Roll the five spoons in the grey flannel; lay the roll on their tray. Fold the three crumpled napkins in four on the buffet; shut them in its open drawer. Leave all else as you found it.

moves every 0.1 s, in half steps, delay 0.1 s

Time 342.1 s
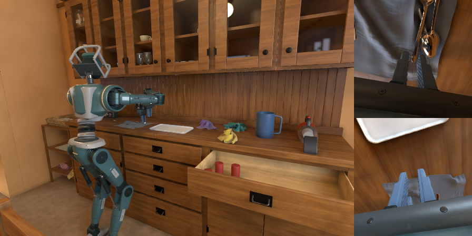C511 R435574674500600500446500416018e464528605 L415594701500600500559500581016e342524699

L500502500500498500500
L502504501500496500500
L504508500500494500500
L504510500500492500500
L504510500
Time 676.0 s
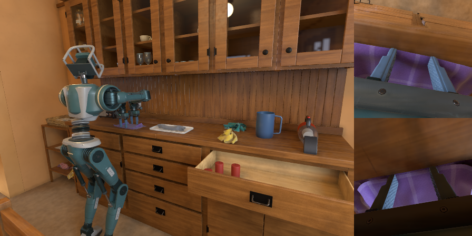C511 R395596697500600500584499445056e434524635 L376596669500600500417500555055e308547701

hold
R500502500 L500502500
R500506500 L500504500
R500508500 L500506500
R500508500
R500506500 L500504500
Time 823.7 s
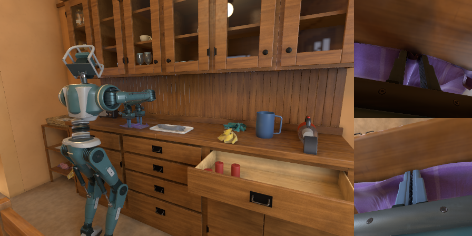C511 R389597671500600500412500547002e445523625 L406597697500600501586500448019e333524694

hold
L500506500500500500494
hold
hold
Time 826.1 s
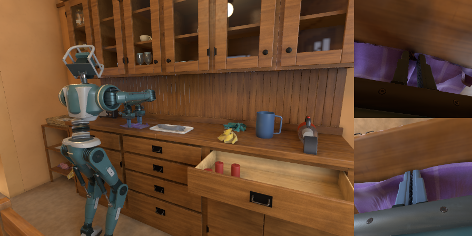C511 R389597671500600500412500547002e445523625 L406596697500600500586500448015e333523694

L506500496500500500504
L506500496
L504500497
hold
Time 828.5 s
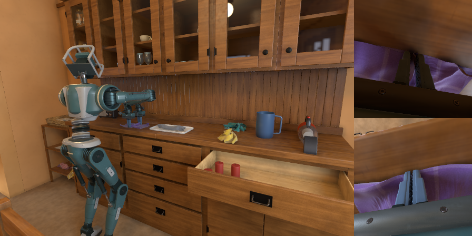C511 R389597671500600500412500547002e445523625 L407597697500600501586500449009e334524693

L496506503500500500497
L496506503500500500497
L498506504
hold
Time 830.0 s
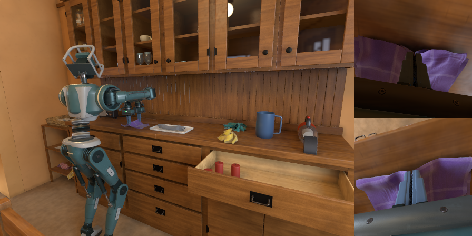C511 R389588670500600500415500552002e446519624 L406588697500600500584500446003e332520694

R499462497500504500500 L502462496500502500500
R502462496500504500500 L502460496500504500500
R502462496500504500500 L502462496e499472497
R502462496498504499500 L499462497
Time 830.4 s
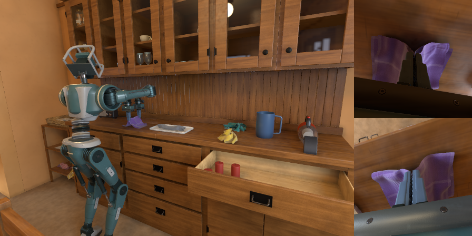C511 R389580670500600500416500555002e447515623 L406580696500600500583500444003e332516695

R502462496498504499500 L502462496499502502500
R502462496 L502462496
R504462493 L505462494
R506462492 L506462492
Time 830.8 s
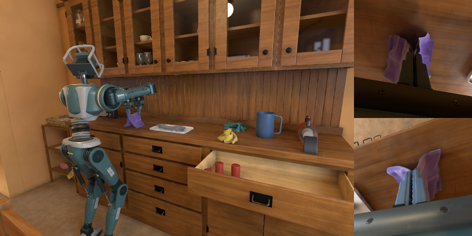C511 R389571669500600499417501556002e447511622 L407571696499600500582500443003e332511694

R507466490 L506464492
R506468492 L508468493
R505476494 L505476494
R504484497 L504486497
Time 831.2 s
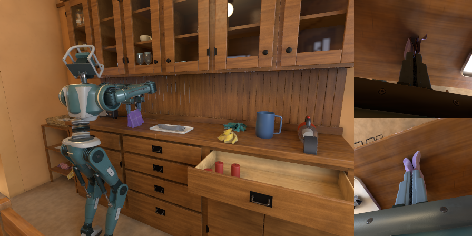C511 R391564667500600499417501556002e448507619 L408564694499600499582500443003e333508692

L501494498
L500498500
hold
hold
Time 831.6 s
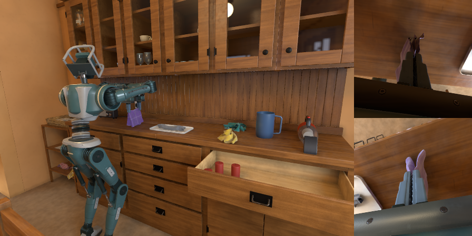C511 R391563667500600499417501556002e448506619 L409562694499600500582500443003e334507692

hold
hold
hold
hold
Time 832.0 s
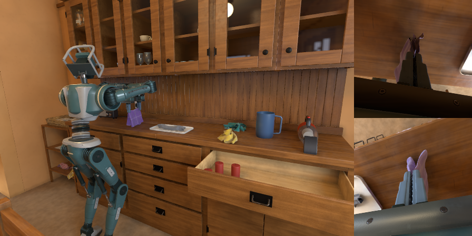C511 R391563667500600499417501556002e448507619 L409562694499600500582500443003e334507692

hold
hold
hold
hold
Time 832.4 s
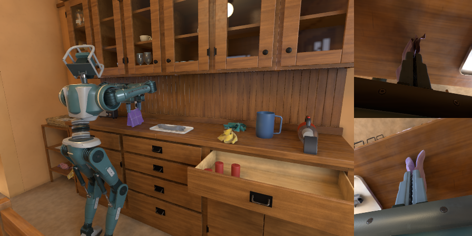C511 R391563667500600499417501556002e448507619 L409563694499600500582500443003e334507692

hold
hold
hold
hold
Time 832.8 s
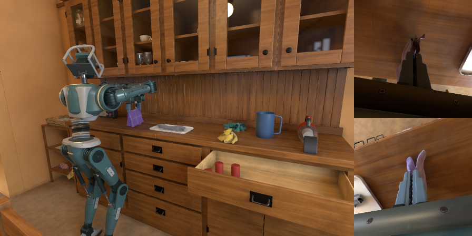C511 R391563667500600499417501556002e448507619 L409563694499600500582500443003e334507692

hold
hold
hold
hold
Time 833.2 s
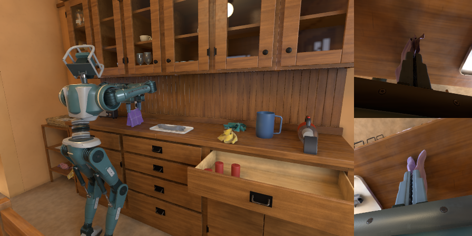C511 R391563667500600499417501556002e448507619 L409563694499600500582500443003e334507692

hold
hold
hold
hold
hold
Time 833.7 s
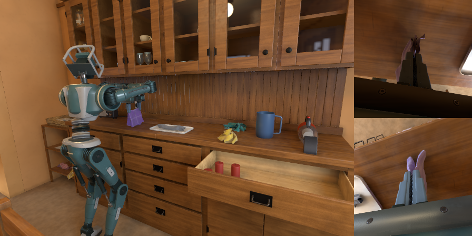C511 R391563667500600499417501556002e448507619 L409563694499600500582500443003e334507692

hold
R501500498499502497500 L501500498498500495500
R502500496495502493500 L502502496496500491500
R504502497491500487500 L504502497493500487500
R504502496490500484500 L504502496488500483500
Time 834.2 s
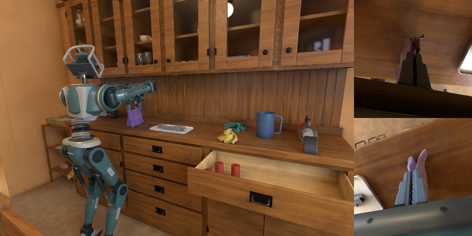C511 R391563666503600498418504557002e447506619 L409563693503600498582497443003e332508693

R505502494488500483500 L505502494488500480500e469510522
R504502496488500483500e475482523 L505502494488500480500e470506519
R501502498488500483500 L502502496487500482500e465512520
R496504498488500480500 L496504500487500482500
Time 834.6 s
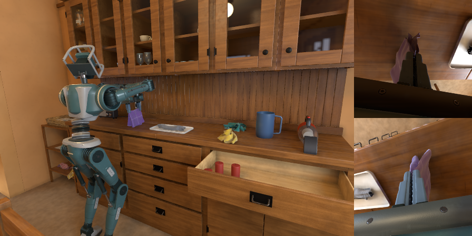C511 R392563665515598490419518556002e443503624 L410563692516598490581481445003e326509697

R492506503488500480500 L492508503489500481500
R488508505487500482500e453484535 L490510506488500480500
R488508505488500483500e448474532 L489508508487500482500
R486508506488500483500e445470528 L487508507488500483500
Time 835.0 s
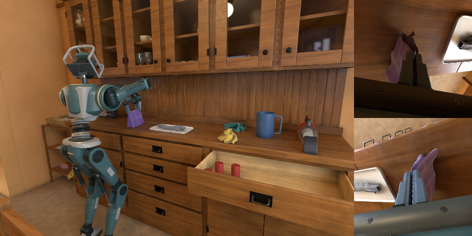C511 R391564666528594480423535553002e434501632 L409565693529594481577465447003e317514702

R481510511493500487500e446476527 L482510509493500487500
R477512515496500494500e457490523 L478512513495500493500
R474512516 L473512518
R470514519 L470514519
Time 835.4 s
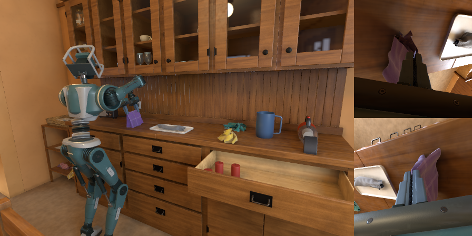C511 R387566668537589475426545551002e423496637 L405567695538589475574455450003e309519706

R468516520500500500500 L470514520
R468514520 L470514520
R470514520 L468516520
R470516520 L468516520
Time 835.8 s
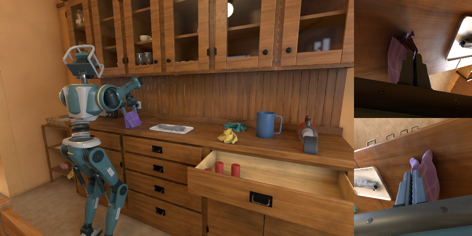C511 R380570672537589475427545551002e417499642 L398570699538589474573454450003e302521707

R470516519502500501500 L470516520502500501500
R470518519503500504500 L470518520503502504500e479502503
R470520519502500505500 L470520519504500506500e481500502
R470522519504500506500 L470522519504500506500e481500502
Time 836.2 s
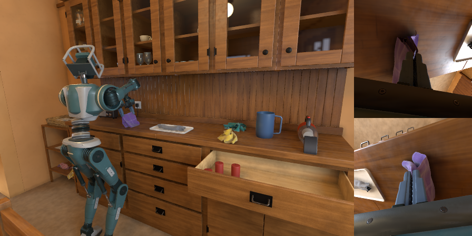C511 R374573677536590475426544551002e410502645 L391574703537590475574456449003e296523708

R469522518504500504500 L470524519504500506500e479504501
R469520518504500504500 L470520519504500504500e481500502
R470522519504500506500 L470520519504500506500
R470524519505500507500 L470522519504500506500
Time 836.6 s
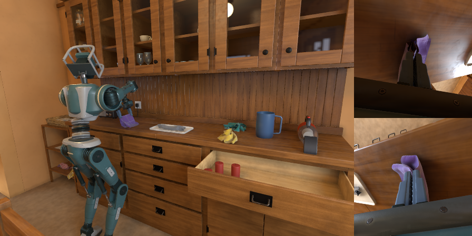C511 R367578681533592478424540552002e405506648 L385578707533592478576460448003e292523709

R470524519507500508500 L472524520505500507500
R470524519507500508500 L471526517507500508500
R470524519506500510500 L470526519506500510500
R471524517506500510500 L470526519506500510500
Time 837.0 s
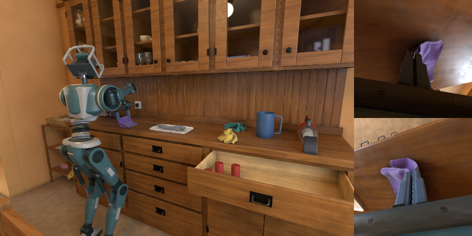C511 R361583685527594482422533554002e402510649 L379583711528594482577466446003e289524709

R473524518506500510500 L470524519506500510500
R470526519506500510500 L471524517506500510500
R470526519508500511500 L470524519508500511500
R470524519508500511500 L470524519508500511500
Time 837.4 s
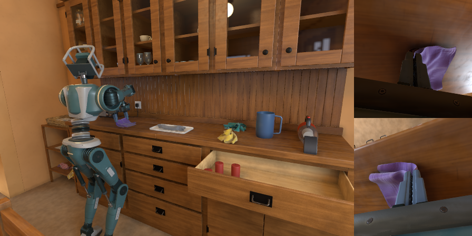C511 R355588689520597486420525555002e399514650 L372589715521597486580475445003e288525709

R471522517508500511500 L473522518508500511500e496492500
R472520515506500510500 L474520516506500510500
R480514512504500506500 L480512512505500507500
R487508507503500504500 L487510507
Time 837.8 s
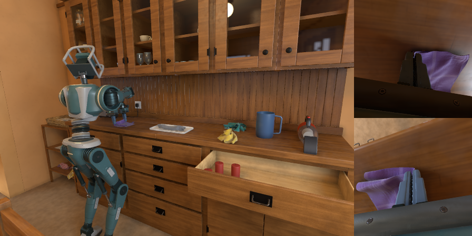C511 R348593693513599491419515556002e397518651 L366594719514599491581484444003e287524709

R494504504 L494506504
hold
hold
hold
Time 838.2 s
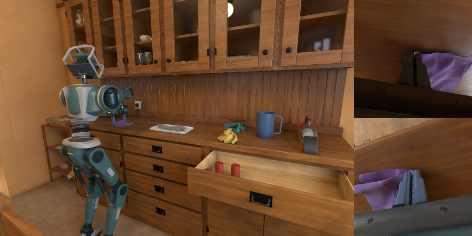C511 R347594694511599493418514556002e396519651 L364595720512599492581486444003e286524709

R500500500500500500518 L500502500500500500517
R497500501 L497500501
R496500503 L496500503
R496498504499500502526 L496498503500500500532
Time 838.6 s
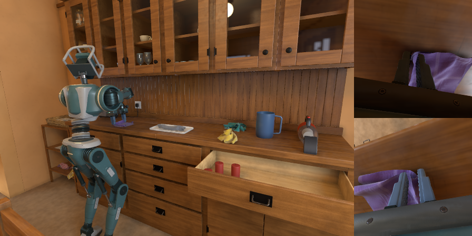C511 R346594694511599493418514556020e395519651 L364595721512599492581486444017e286524709

R494498504503500504500 L493498505501500503500
R491500504504500506500 L490498506502500505500
R489500508504500509500 L487500509504498506500
R488500510506500510500 L483500512504498509500
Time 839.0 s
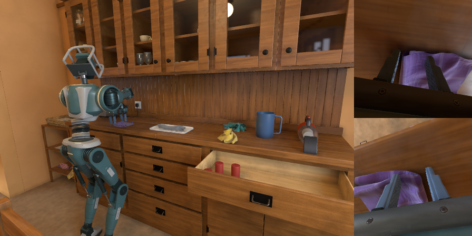C511 R345594695508600494418510556044e395520651 L362594722510599493582488444044e285524709

R489498508508500511500 L480500512504500509500
R490498506506500510500 L482498513505500507500
R492498507504500509500 L479498514505500507500
R491496504505500507500 L477496515505500507516
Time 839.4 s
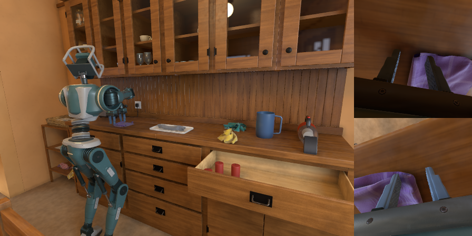C511 R342594697501600499418501557044e398520651 L358594725504600497583495444044e285523709

R497486501504500504500 L480488512504500506500
R503476499 L487480507502500505500
R508466497 L493470505
R509462491498500499500 L494464504
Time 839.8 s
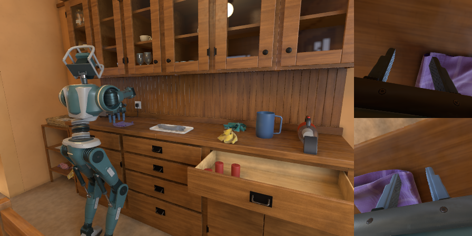C511 R342590697498600502418497557044e400518650 L355591727500600499583500444060e283521709

R511460492497500496500 L494464504e494478499
R510464494 L496468503
R507474495 L496476503
R504484497498500499500 L499486502
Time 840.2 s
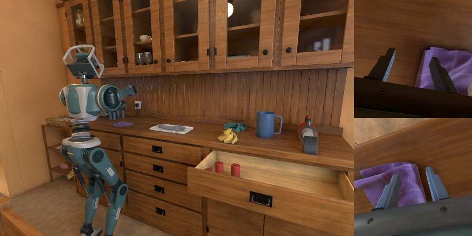C511 R344582695499600501418499557044e402513649 L353584728500600499583500444060e282517708

hold
R500498500 L500498500
hold
hold
R504498496500504500500 L501500498500500500520
